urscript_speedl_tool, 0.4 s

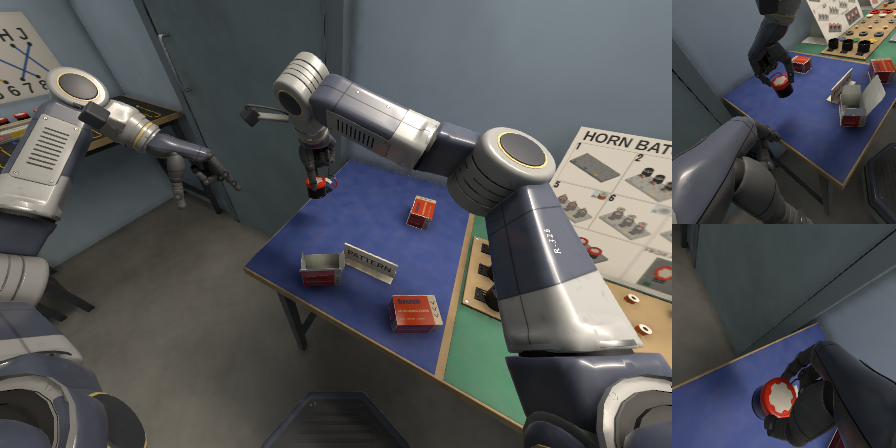R -52 321 464, 6 99 -14, 0 14 99, 30, tips 15 16 124, 15 75 125, 6 45 63, -10 43 56, -22 42 51. L -273 307 387, 20 93 -31, -85 0 -53, 72, tips 15 12 123, 15 -105 124, 6 -44 74, -10 -40 66, -21 -39 59. Base. Head 0 46. Camera 469, 0 72 70, 100 0 0

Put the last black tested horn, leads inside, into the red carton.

speedl(in_tool([0.102, -0.036, -0.004, -0.10, 0.00, 0.25]), a=5) # right
rq_move(217) # right
set_thumb([0.000, 0.000, 0.000]) # right
set_index([0.000, 0.000, 0.000]) # right
set_middle([0.000, 0.000, 0.000]) # right
set_ring([0.000, 0.000, 0.000]) # right
set_little([0.000, 0.000, 0.000]) # right
speedl(in_tool([0.000, 0.001, 0.000, 0.00, 0.00, 0.00]), a=5) # left
rq_move(65) # left
set_thumb([0.000, 0.000, 0.000]) # left
set_index([0.000, 0.000, 0.000]) # left
set_middle([0.000, 0.000, 0.000]) # left
set_ring([0.000, 0.000, 0.000]) # left
set_little([0.000, 0.000, 0.000]) # left
set_base([0.000, 0.000, 0.000])
set_head([0.00, 0.00])
